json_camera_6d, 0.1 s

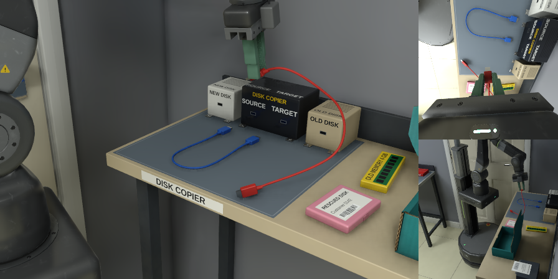R 83 -123 858, 15 85 50, 45 -51 73, 17. Camera 454, 0 -91 -42
{"arm": {"position": [0.083, -0.123, 0.858], "rotation": [-0.881, -0.114, 0.458, 0.448, -0.513, 0.733], "gripper": 0.017}}

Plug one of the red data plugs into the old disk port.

{"arm": {"position": [0.101, -0.136, 0.837], "rotation": [-0.685, -0.242, 0.688, 0.674, -0.568, 0.472], "gripper": 0.000}}
